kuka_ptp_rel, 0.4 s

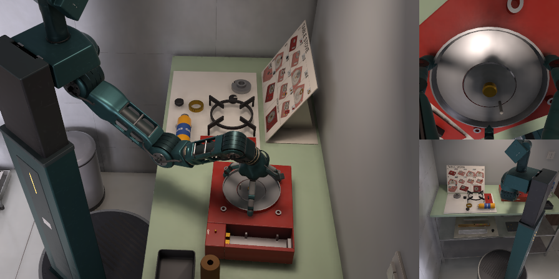R joints 75 52 76 30 -99 141, 277 -531 77, 0 0 -100, -91 41 0, 148, tips 0 -97 144, 85 49 143, -85 49 143. Torso joints 525. Base. Camera -627 -1156 1370, 53 47 -70, 67 -74 1

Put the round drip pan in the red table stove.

PTP_REL {A1 0.02, A2 1.74, A3 0.70, A4 0.22, A5 -2.09, A6 1.23}
SET_thumb({thumb_x 0.0, thumb_y -10.3, thumb_z -5.9})
SET_index({index_x 11.7, index_y 6.8, index_z -6.3})
SET_middle({middle_x -11.1, middle_y 6.7, middle_z -6.3})
